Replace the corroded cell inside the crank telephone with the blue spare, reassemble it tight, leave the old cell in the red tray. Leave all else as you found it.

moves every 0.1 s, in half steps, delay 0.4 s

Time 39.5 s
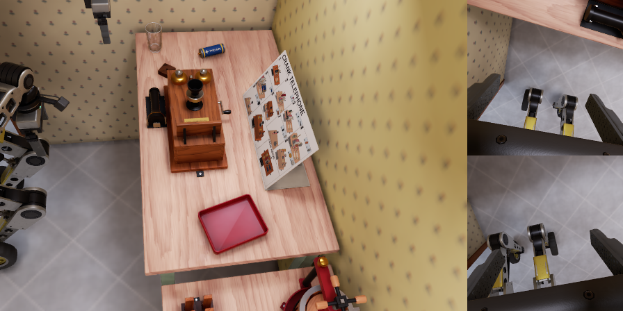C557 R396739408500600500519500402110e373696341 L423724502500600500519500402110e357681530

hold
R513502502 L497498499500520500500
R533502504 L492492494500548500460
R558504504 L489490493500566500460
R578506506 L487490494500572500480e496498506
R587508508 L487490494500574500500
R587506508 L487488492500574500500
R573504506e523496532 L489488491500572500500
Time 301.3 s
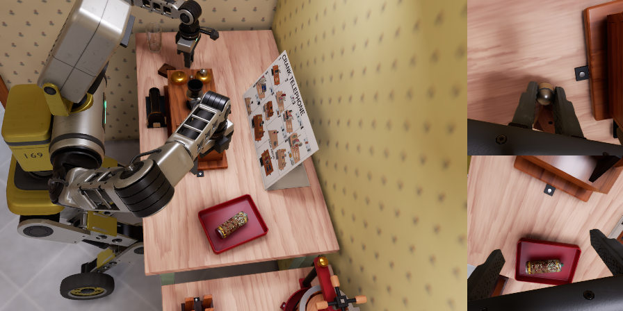C557 R507741399500600500569500572110e477670336 L485768519500600500485500401021e419718546

L493454460500426500500
L493454458500426500500
L493454458498426501500
L493454458498424501500
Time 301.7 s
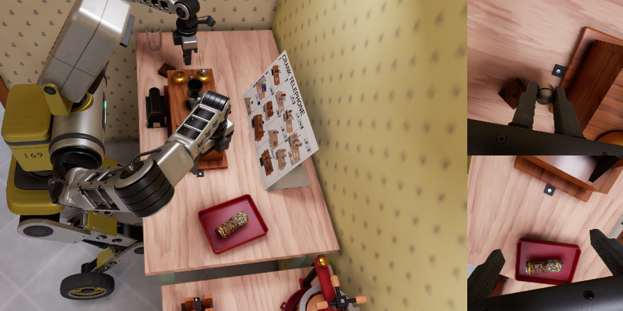C557 R507741399500600500569500572110e477670336 L484757510500600500539500408021e423714545

L492456456500424500500
L492460454500426500500e525464486
L493462452500426500500
L492470450500426500500
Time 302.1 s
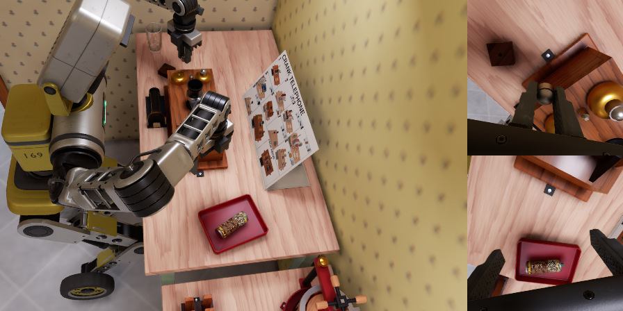C557 R507741399500600500569500572110e477670336 L483747501500600500582500442021e428709544

L492490454498432501500
L492510463498442501500
L497528478500452500500
L499536490500464500500
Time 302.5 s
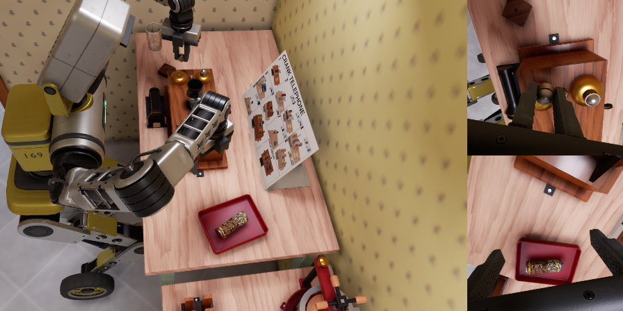C557 R507741399500600500569500572110e477670336 L481738491500600501600500494021e434702541

L499526498500480500500
hold
hold
hold
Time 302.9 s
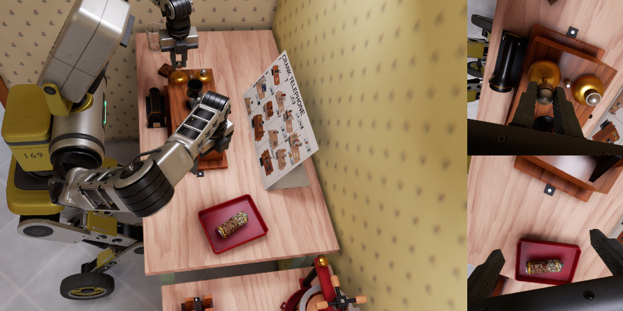C557 R507741399500600500569500572110e477670336 L480741484500600501594500534021e436702540

L501512502
L501524502
L500522500
L500514500
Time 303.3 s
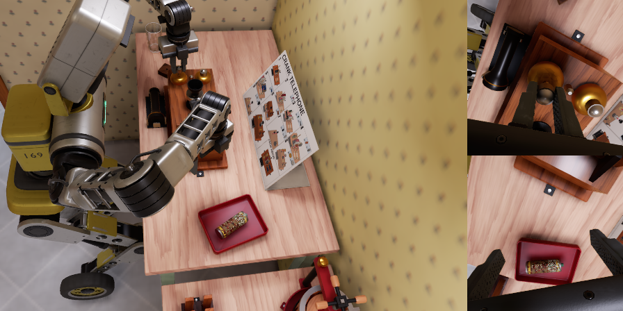C557 R507741399500600500569500572110e477670336 L480744484500600500592500539021e436702540

hold
hold
L500502500500546500500e498500501
L500502500498592501500
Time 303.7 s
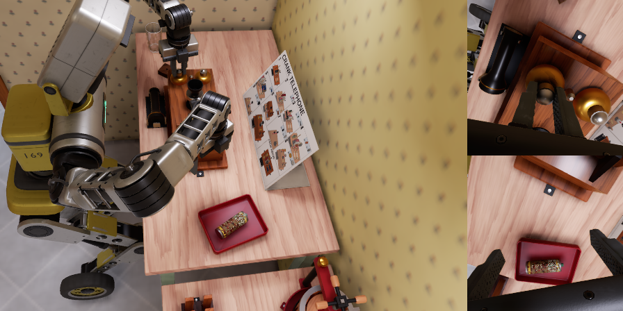C557 R507741399500600500569500572110e477670336 L480748485500600501592500539021e436704540

L500502500498610501500
L500502500500612500500
L500502500500612500500e501504502
L500502500500612500500
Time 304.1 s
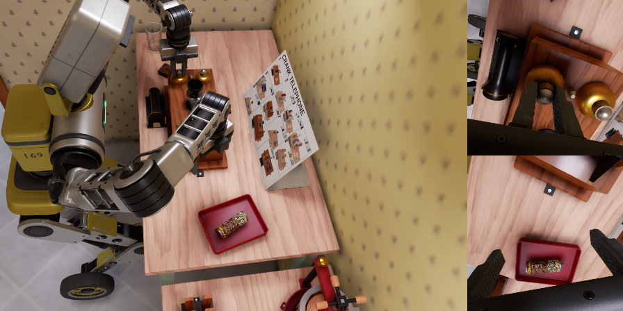C557 R507741399500600500569500572110e477670336 L480748485500600500600500507021e436704541

L500502500500612500500
L498502501500612500500
L498502501500612500500e500506500
L498502501500612500500
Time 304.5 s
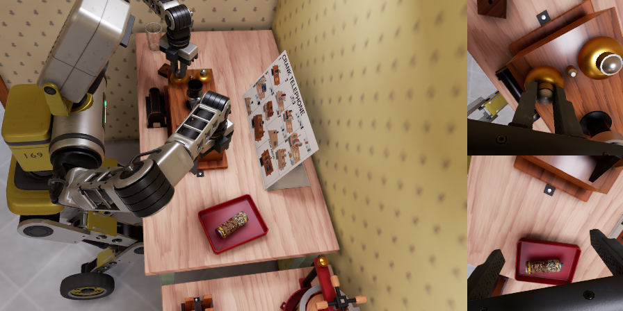C557 R507741399500600500569500572110e477670336 L480748485500600500572500431021e436705541

L498502501500612500500
L498502501500612500500
L499502503500612500500e502506499
L499502503500610500500
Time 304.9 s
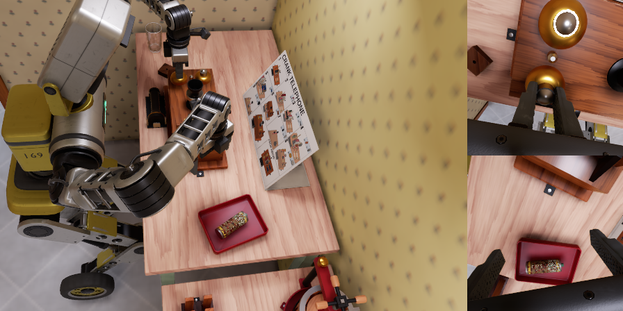C557 R507741399500600500569500572110e477671336 L480748485500600500497500400021e437707541

L499502503502610499500
L499500503502612499500e502502499
L501500502500612500500
L501500502500612500500
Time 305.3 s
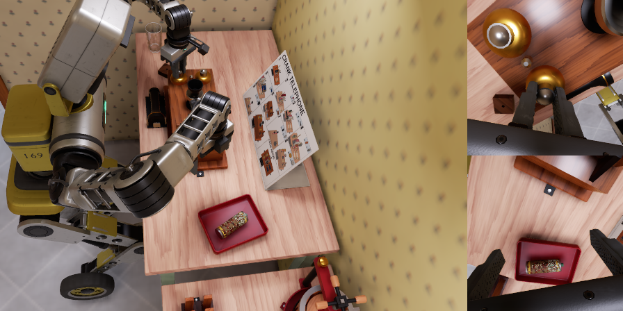C557 R507741399500600500569500572110e476670336 L480748484500600500424500435021e437709541

L501500502502612499500
L501500502502610499500
L501500502500610500500e499504503
L501500502500612500500
